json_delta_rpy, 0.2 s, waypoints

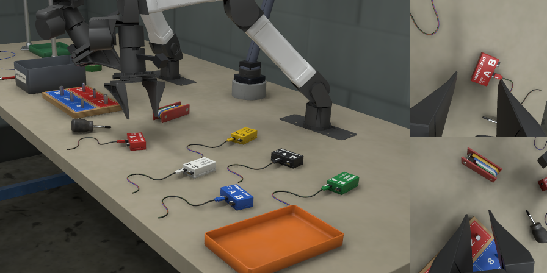R 372 -107 120, -25 54 -80, 64 72 28, 31. L 474 130 74, 9 20 -98, 96 -27 4, 63. Camera 1172 1123 472, -62 -70 -35, -75 66 2

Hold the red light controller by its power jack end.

{"right": {"position": {"x": -0.1, "y": 0.3, "z": -0.9}, "rotation": {"roll": -0.7, "pitch": -0.4, "yaw": 0.3}}, "left": {"position": {"x": 6.2, "y": -8.1, "z": -2.0}, "rotation": {"roll": 1.8, "pitch": 1.4, "yaw": -8.8}}}
